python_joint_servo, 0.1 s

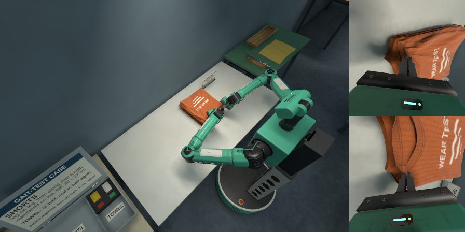R joints 79 38 -92 121 -127 77 -16, 546 -92 898, 42 12 -90, 88 19 43, 3. L joints 64 35 -76 121 -133 88 155, 543 81 900, 44 -11 -89, 86 -23 45, 3. Torso joints 616. Base. Camera 43 845 2240, 44 -35 -82, -67 -74 -4
right.servo_j([1.382, 0.661, -1.612, 2.104, -2.209, 1.351, -0.275])
right.gripper.move(0.003)
left.servo_j([1.122, 0.612, -1.326, 2.112, -2.329, 1.544, 2.708])
left.gripper.move(0.003)
torso.move(0.616)
base.move(0.000, 0.000, 0.000)

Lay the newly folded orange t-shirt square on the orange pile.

right.servo_j([1.377, 0.665, -1.618, 2.125, -2.247, 1.356, -0.254])
right.gripper.move(0.000)
left.servo_j([1.113, 0.618, -1.328, 2.131, -2.358, 1.541, 2.728])
left.gripper.move(0.000)
